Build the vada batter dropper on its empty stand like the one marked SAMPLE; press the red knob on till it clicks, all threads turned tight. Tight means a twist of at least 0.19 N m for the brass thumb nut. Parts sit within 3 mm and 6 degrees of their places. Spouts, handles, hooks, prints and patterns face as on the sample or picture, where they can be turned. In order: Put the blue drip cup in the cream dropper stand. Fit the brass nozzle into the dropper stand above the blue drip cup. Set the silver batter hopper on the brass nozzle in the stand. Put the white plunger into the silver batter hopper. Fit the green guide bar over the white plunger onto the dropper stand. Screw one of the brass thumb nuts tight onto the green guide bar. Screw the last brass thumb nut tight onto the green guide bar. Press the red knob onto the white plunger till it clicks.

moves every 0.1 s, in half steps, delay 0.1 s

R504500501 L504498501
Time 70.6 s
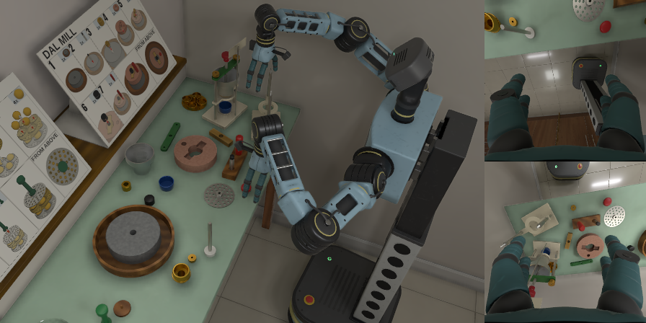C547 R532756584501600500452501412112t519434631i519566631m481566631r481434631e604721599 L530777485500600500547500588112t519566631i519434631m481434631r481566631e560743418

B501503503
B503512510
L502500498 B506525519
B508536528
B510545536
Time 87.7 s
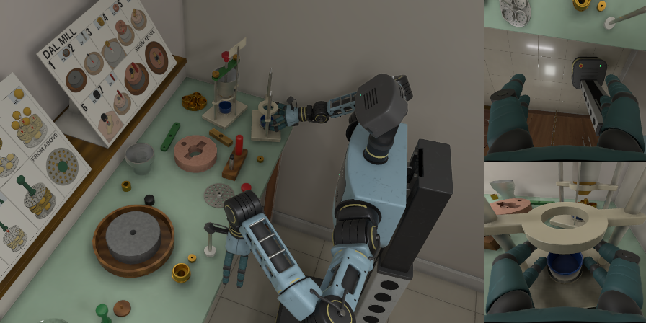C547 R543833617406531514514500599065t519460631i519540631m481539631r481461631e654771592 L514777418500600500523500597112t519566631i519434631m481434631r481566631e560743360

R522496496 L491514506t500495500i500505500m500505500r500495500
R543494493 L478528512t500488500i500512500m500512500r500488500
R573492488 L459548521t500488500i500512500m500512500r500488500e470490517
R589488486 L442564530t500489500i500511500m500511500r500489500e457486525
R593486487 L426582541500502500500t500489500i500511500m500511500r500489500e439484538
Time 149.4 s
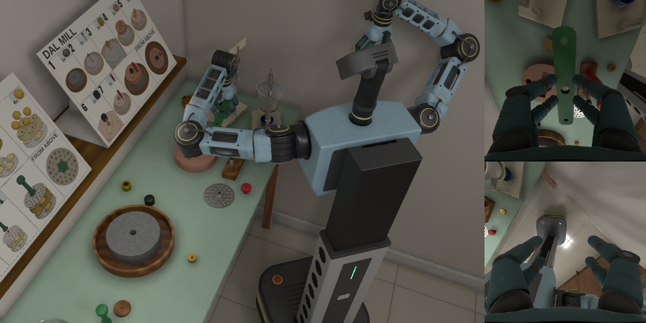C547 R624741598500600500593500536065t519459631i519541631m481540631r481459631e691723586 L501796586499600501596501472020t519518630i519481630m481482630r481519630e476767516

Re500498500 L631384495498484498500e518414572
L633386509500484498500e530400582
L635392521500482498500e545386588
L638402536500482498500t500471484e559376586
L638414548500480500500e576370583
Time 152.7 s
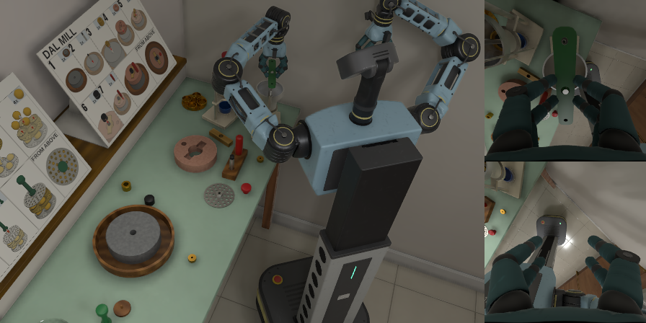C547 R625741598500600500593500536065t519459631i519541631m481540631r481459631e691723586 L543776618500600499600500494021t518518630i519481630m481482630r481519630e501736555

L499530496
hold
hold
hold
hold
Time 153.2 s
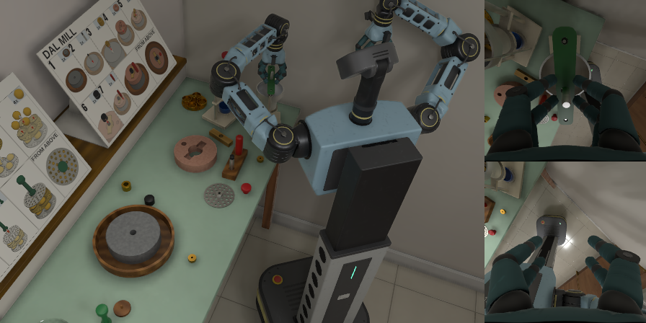C547 R625741598500600500593500536065t519459631i519541631m481540631r481459631e691723586 L543782617500600500600500494021t518518630i519481630m481482630r481519630e500738554

L500506498
L500514498
L499518496
L499518496t500478490i500537477m500536477r500463478
L499514496t500492498i500514495m500514495r500486495
Lt500501500i500499500m500499500r500501500
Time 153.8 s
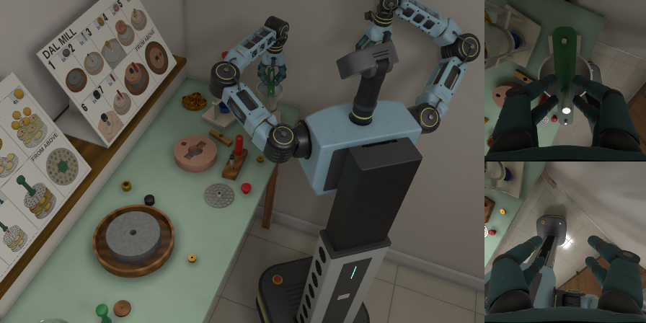C547 R625742598500600500593500536065t519459631i519541631m481540631r481459631e691723586 L543785617500600499600500494021t518518630i519481630m481482630r481519630e500739554

L500504498t500503500i500497500m500497500r500503500
Lt500504500i500495500m500495500r500505500
Lt500507500i500493500m500492500r500506500
hold
Lm500496500
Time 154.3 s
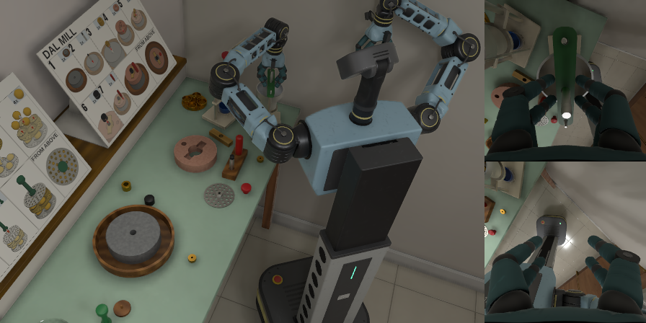C547 R625741598500600500593500536065t519459631i519541631m481540631r481459631e691723586 L543786617500600500600500494034t518525630i519475631m481475631r481525631e500740554

hold
R497500496t500506500i500494500m500494500r500507500 L499496496t500500501
R482504501t500502500i500497500m500497500r500503500e488490500 L499480496
R460512504t500505500i500492500m500492500r500508500e476478500 L500460498e510478500
R435520511502502502500t500505500i500495500e461466498 L500436498
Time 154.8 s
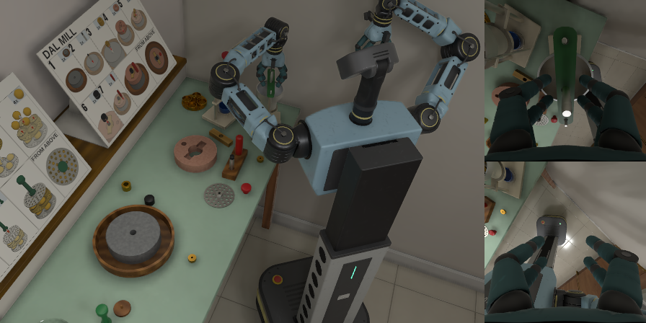C547 R623742599500600500593500536058t519463631i519537631m481537631r481463631e690721586 L543784617500600500600500494039t518527631i519472631m481473631r481527631e500739554

R414530518504504501500i500495500e444464505 L500420498
R396542531t500505500i500495500m500495500r500505500e424472518 L497412496502500500500
R384550545502504502500t500505500i500495500m500495500r500505500e408484531 L495414493504500501500
R382554550t500502500i500497500m500497500r500503500 L483424484512500502500
R388552549498500500500t500506499i500491499m500491499r500509499 L468438475523500502500
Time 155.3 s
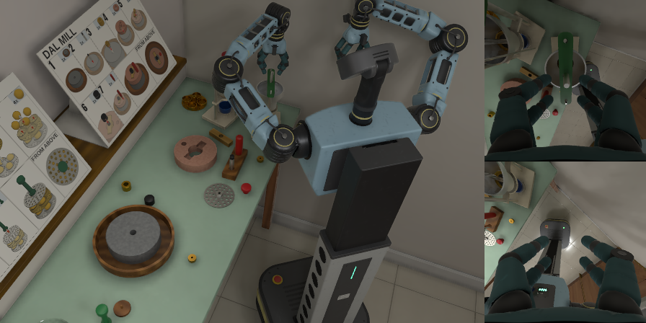C547 R606749604500600501594500534045t519470631i519530631m481530631r481470631e679717588 L542770617500600501600500494039t518527631i519472631m481473631r481527631e502733554

R405544538498496500500t500502500i500497500m500498500r500503500 L445454462533500503500
R423534527t500506499i500492499m500492499r500508499 L427470449541498503500
R450520516t500499501i500502501m500502501r500498501 L407490440548496506500
L396508436550494506500
R492504501m500504501 L394524436546494507500
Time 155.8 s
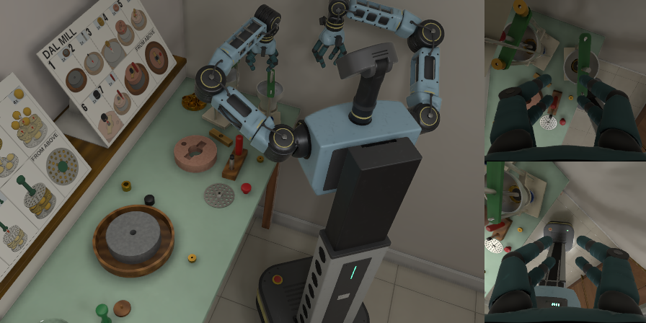C547 R589756611501600499593500536037t519473631i519526631m481526631r481474631e662718593 L527763609497596529600504496039t518527631i519472631m481473631r481527631e486734534

Rt500499500i500502500 L396534436542496507500
L407540440536496508500
R502500500 L418538444530498507500
L433530452523498506500
L447522462517500503500
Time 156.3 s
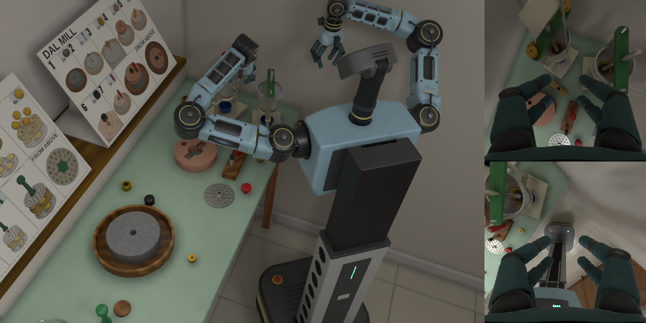C547 R589756612500600500593500536040t519472631i519528631m481528631r481473631e662718594 L509770599492585552600509500039t518527631i519472631m481473631r481527631e475746508

L468514475511500502500
hold
hold
hold
hold
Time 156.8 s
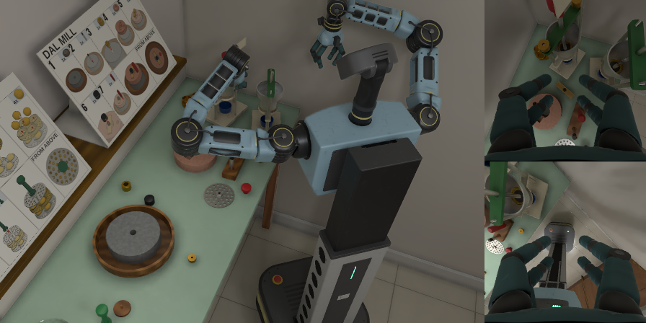C547 R589757612500600500593500536040t519472631i519528631m481528631r481473631e662718594 L504772596492583556600510500039t518527631i519472631m481473631r481527631e475750501

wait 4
R504498499
hold
hold
hold
B500500501
B500501506
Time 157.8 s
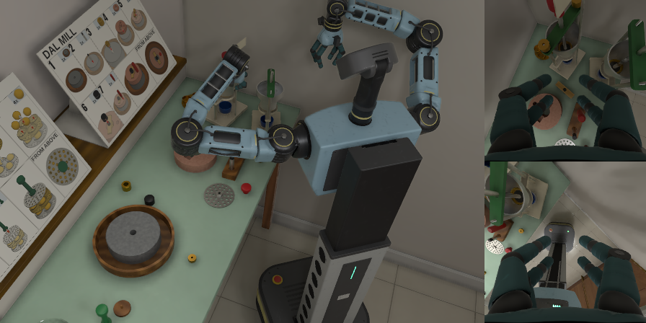C547 R589756612500600500593500536040t519472631i519528631m481528631r481473631e662718594 L504772596492583555600510500039t518527631i519472631m481473631r481527631e475749501

B500501513
B500502520
L502500498 B500502527
B500503534
B500504540
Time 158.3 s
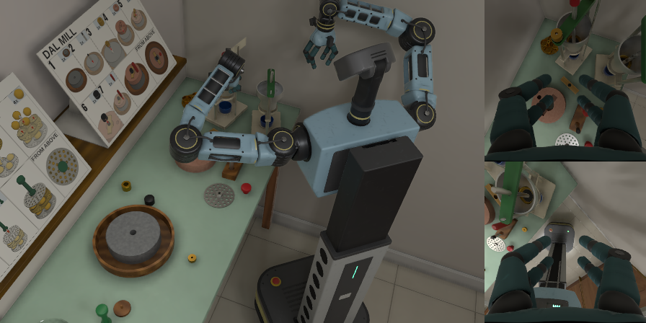C547 R579756610500600500590500543040t519472631i519528631m481528631r481473631e653718598 L496772587487583555599510508039t518527631i519472631m481473631r481527631e474749490

B500505546
L502498498 B500505552
B499505558
B499506562
B500507567
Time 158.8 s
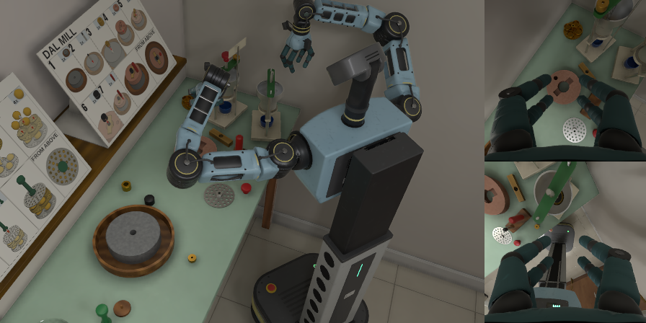C547 R556756602500600500580500560040t519472631i519528631m481528631r481473631e631718604 L479772563477583551596510528039t518527631i519472631m481473631r481527631e477749464

B500507571
B500507576
B499507579
B499508581
B499508583
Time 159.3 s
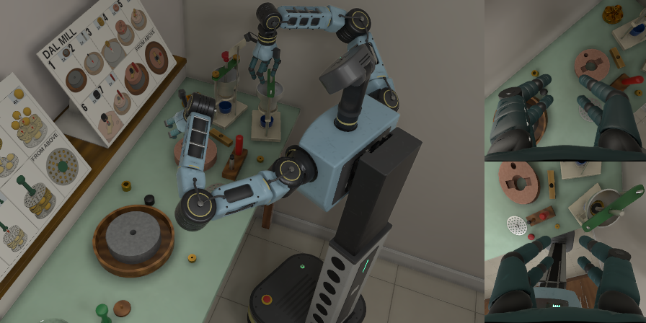C547 R527756583500600500560500580040t519472631i519528631m481528631r481473631e599718606 L464772524464583542584510553039t518527631i519472631m481473631r481527631e490750428

B500508585
B500508587
B499508587
B499508587
B499508586
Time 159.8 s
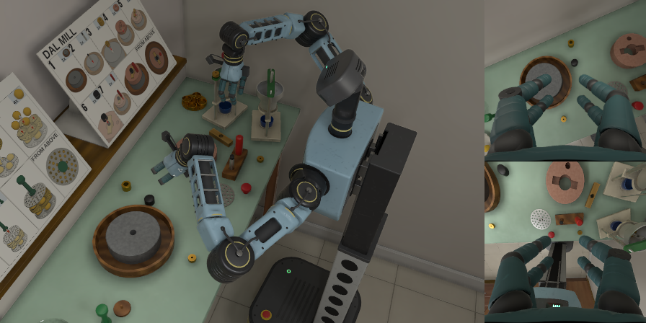C547 R502756553501600500532500595040t519472631i519528631m481528631r481473631e563718597 L461772477452583529563510577039t518527631i519472631m481473631r481527631e515750394

R506498501 B500508585
B499508583
B499508581
B499507578
B500507575
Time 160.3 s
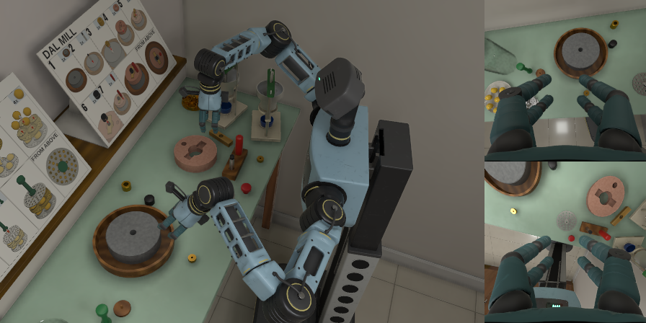C547 R489756518500600500502500600040t519472631i519528631m481528631r481473631e533718579 L472772433446583513537510592039t518527631i519472631m481473631r481527631e549749371

B500507571
B500506566
B500506561
B500505557
B500505551
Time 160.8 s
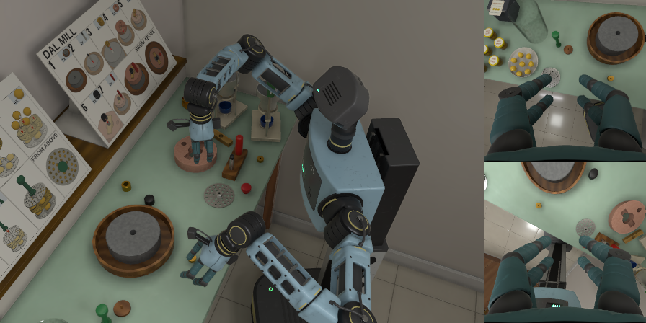C547 R486756491500600500480500598040t519472631i519528631m481528631r481473631e517718562 L487772405444583501516510598039t518527631i519472631m481473631r481527631e574749361

B499504545
B500504539
B500503533
B500502526
B500502519
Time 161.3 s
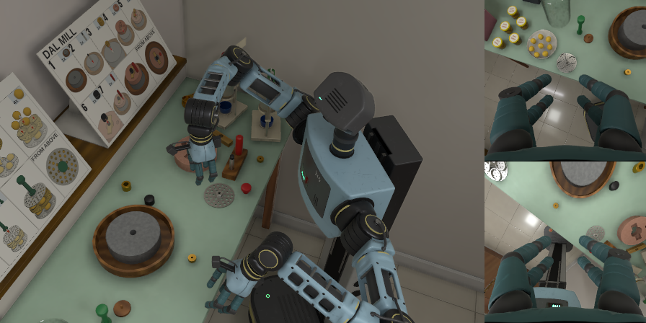C547 R487756472500600500465500594040t519472631i519528631m481528631r481473631e506718545 L502772387445583492500510600039t518527631i519472631m481473631r481527631e597749357

B500501512
B500501506
hold
hold
hold
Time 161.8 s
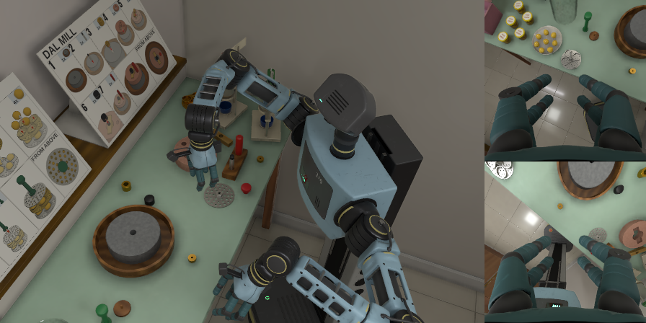C547 R488756469500600500462500593040t519472631i519528631m481528631r481473631e504718542 L505772384445583491498510600039t518527631i519472631m481473631r481527631e600749357

R500518502500502500500
R500538500500504498500
R497564496501506496500
R497584492501508494500
R494608489503510493500
R492630487503512493500
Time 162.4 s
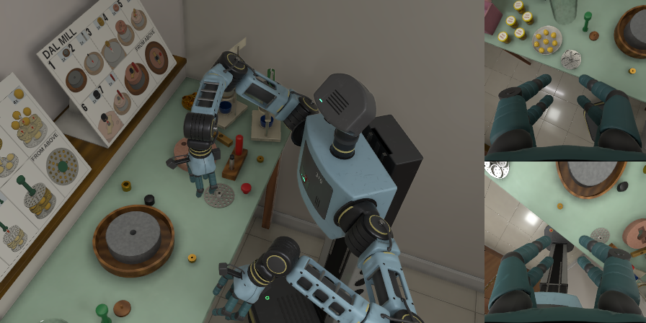C547 R487764468502600501465500594040t519472631i519528631m481528631r481473631e503721542 L505772384445583491498510600039t518527631i519472631m481473631r481527631e600749357

R492648485503514491500e473554482
R492658485503514491500e472560478
R492664485503514491500e473566472
R492666485501514492500e474572468
R491662483501514492500e478576465
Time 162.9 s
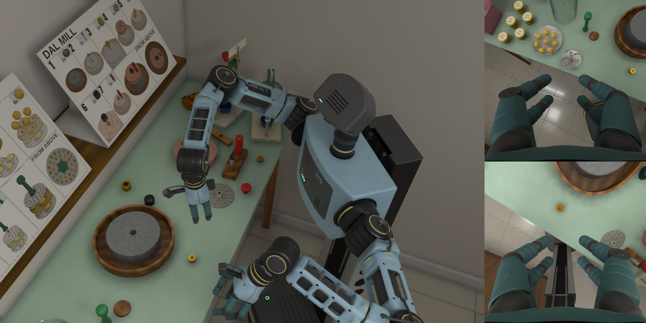C547 R485795464509600503474499597040t519472631i519528631m481528631r481473631e496734537 L505772384445583491498510600039t518527631i519472631m481473631r481527631e600749357

R491656483501514492500e482578464
R492642487501514492500e486574464
R494624489499512494500
R497602492499510496500
R497580496
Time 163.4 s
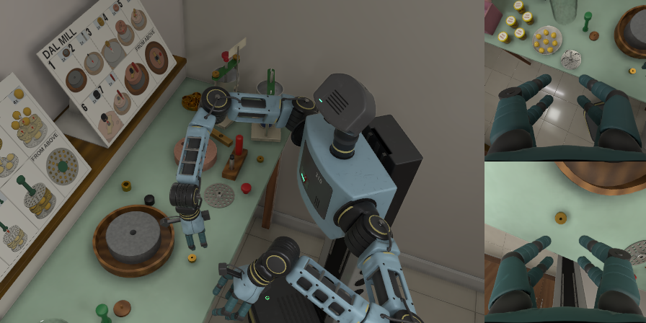C547 R483824461515599503483500599040t519472631i519528631m481528631r481473631e493748530 L505772384445583491498510600039t518527631i519472631m481473631r481527631e600749357

R500552498
hold
R500510502
hold
hold
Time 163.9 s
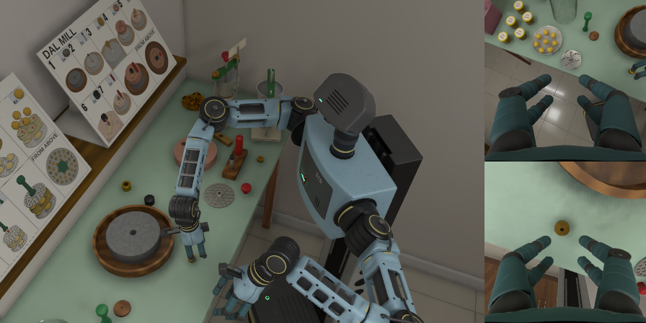C547 R483832460516599503485500599040t519472631i519528631m481528631r481473631e493751529 L505772384445583491498510600039t518527631i519472631m481473631r481527631e600749357

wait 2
R502510498
R501524494t500501500i500499500m500499500r500502500
R501538494t500505499i500493498m500493498r500508498
R501544496t500501500i500499500m500499500r500501500
R502538498498500500500t500501500
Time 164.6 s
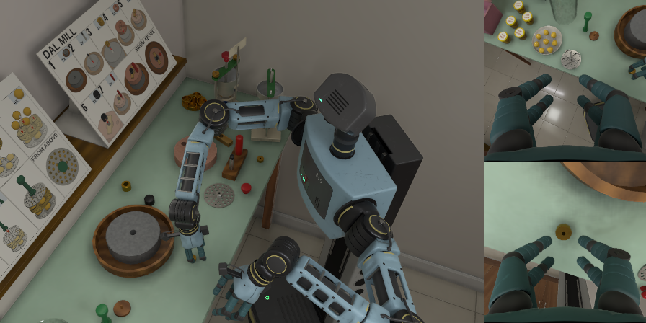C547 R483837459515599503485500599034t519475631i519524630m481524630r481477631e493754527 L505772384445583491498510600039t518527631i519472631m481473631r481527631e600749357

R502530502i500502501m500502501
R502520502
R503512504t500506500i500494500m500494500r500506500
R502508502t500512500i500488500m500488500r500512500
Rt500505500i500496500m500496500r500504500
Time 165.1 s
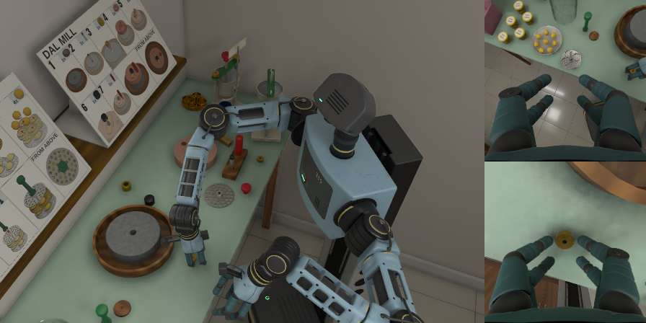C547 R483842459515599502485500599027t519479631i519522631m481522631r481478631e494757526 L505772384445583491498510600039t518527631i519472631m481473631r481527631e600749357

Rt500508497i500486495m500486495r500515495
Rt500519490i500468483m500471484r500529483
Rt500530482i500455468m500458469r500542469
Rt500530482i500455467m500466473r500534473
Rt500531483i500453466m500469477r500530477
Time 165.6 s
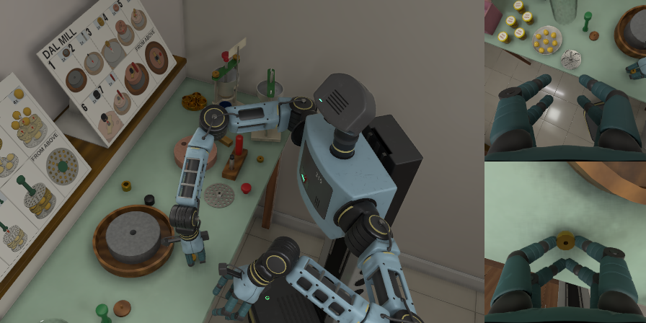C547 R483842459515599502485500599020t519483629i519519630m481505625r481496625e494757526 L505772384445583491498510600039t518527631i519472631m481473631r481527631e600749357

hold
R501496504i500453465
R501478504m500470476r500530476
R501456504
R502428512
R504406524
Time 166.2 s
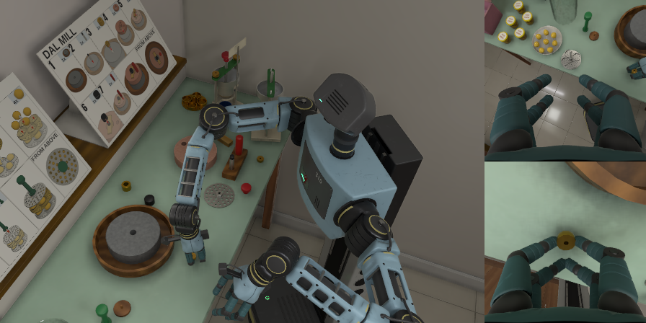C547 R483838459515599502485500599020t519483629i519519631m481505626r481495626e493754528 L505772384445583491498510600039t518527631i519472631m481473631r481527631e600749357

R505384546
R507370568e504426576
R508358586e513420593
R510352598502498498500
R513348603
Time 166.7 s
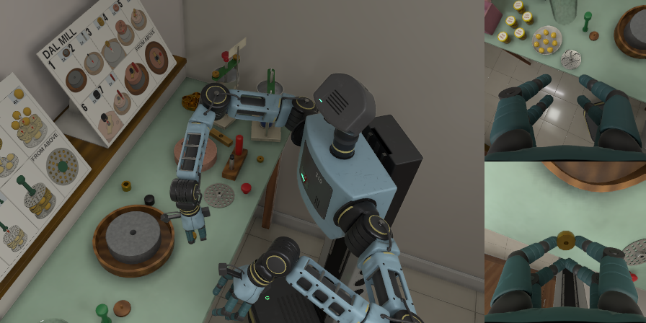C547 R484815469515599501485501599020t519483629i519519631m481505626r481495626e495740543 L505772384445583491498510600039t518527631i519472631m481473631r481527631e600750357

R513346603
R512346599
R512352595
R510364587502500500500e542460568
R511380577
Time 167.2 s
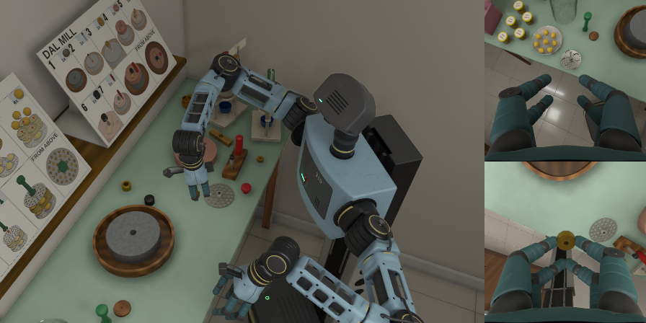C547 R485789486515599502484501599020t519483629i519519631m481505626r481495626e501732559 L505772385445583491498510600039t518527631i519472631m481473631r481527631e600750357

R510400561
R510422547
R507448531
Rt500529484i500453464
hold
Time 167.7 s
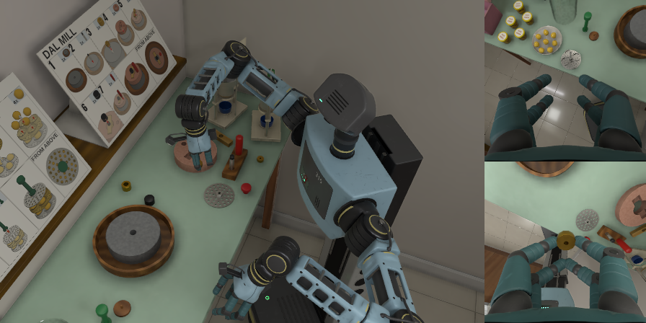C547 R487770498515599502484500599020t519483629i519519631m481505626r481495626e507727568 L505772385445583491498510600039t518527631i519472631m481473631r481527631e600750357

hold
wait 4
R502500500
hold
hold
hold
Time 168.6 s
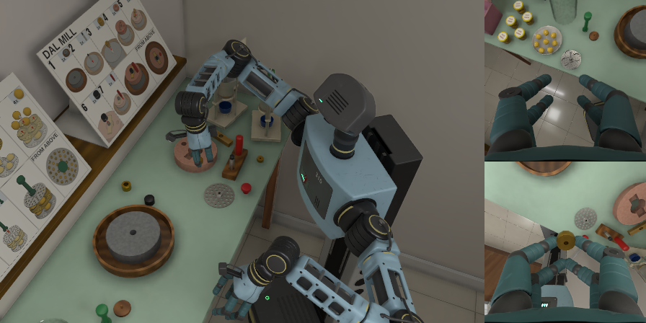C547 R487769499515599503484500599020t519483629i519519631m481505626r481495626e507727568 L505772385445583491498510600039t518527631i519472631m481473631r481527631e600750357

hold
B500500498
B500500490
B500500479
B500499467
B500499456
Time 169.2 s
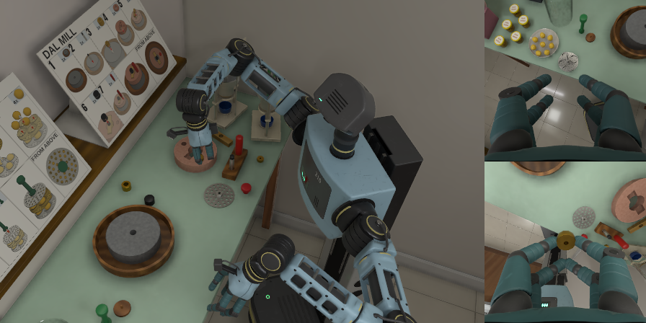C547 R488769504515599502490500599020t519483629i519519631m481505626r481495626e511727572 L499772389444583494504510599039t518527631i519472631m481473631r481527631e593750357

B500499446
B499499438
B499499432
Rt500529485i500453462 B499499426
B500499422
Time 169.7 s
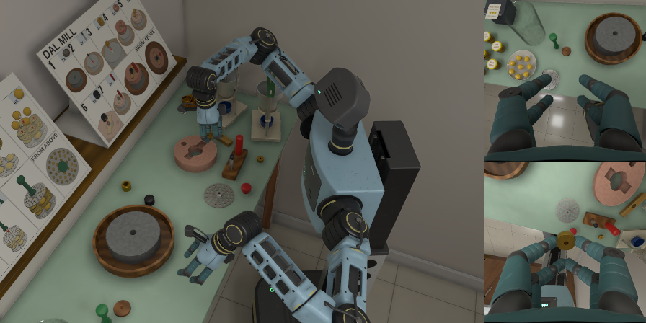C547 R494769527515599498510500599020t519483629i519519631m481505626r481495626e528727586 L482772412444583505524510597039t518527631i519472631m481473631r481527631e570750360

B500499420
B500499420
B499499421
B499499424
B500499428
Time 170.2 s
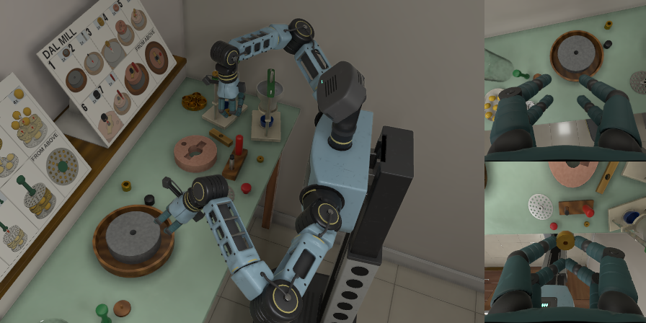C547 R512769557514599494541500591020t519483629i519518630m481505626r481495626e566727604 L464772452449583523553510584039t518527631i519472631m481473631r481527631e529750377

B500499435
B500499443
B500499452
B500500461
B499500472
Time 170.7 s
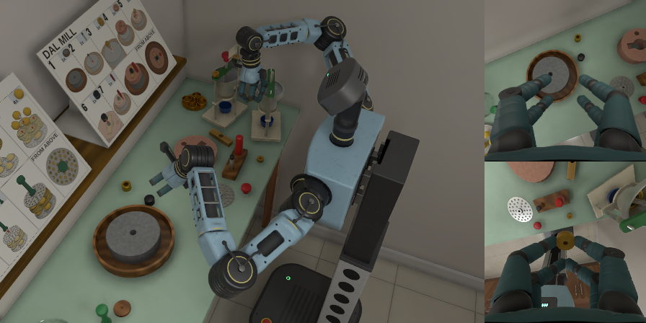C547 R528769573513599491559500581020t519483629i519518630m481505626r481495626e590727608 L460772480454583532569510572039t518527631i519472631m481473631r481527631e508750393

B500500484
hold
hold
R500500500
hold
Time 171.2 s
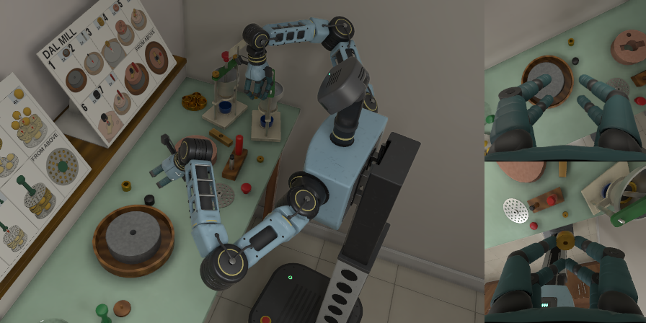C547 R530769575512599491561500579020t519483629i519518630m481505626r481495626e594727608 L459772483455583534571510570039t518527631i519472631m481473631r481527631e505750395

hold
R508500509500486500500
R509502517500470500500
R515502528500450500500
R520502537500432500500
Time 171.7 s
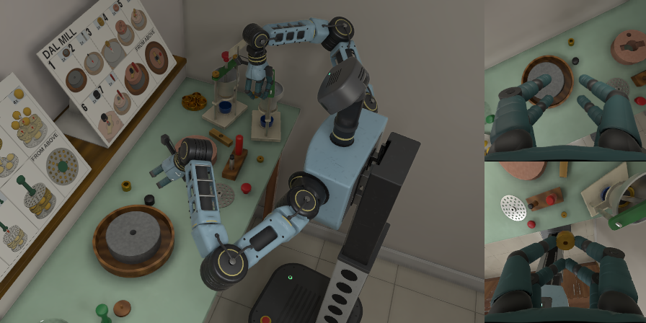C547 R531769577514599492551500586020t519483629i519518630m481505626r481495626e594728609 L460772483455583534571510570039t518527631i519472631m481473631r481527631e505750395

R526502548500414500500
R532502558500398500500e527518514
R537502565500386500500e531520515
R540500569502378500500e543512513
R540498570502378500500e548508510
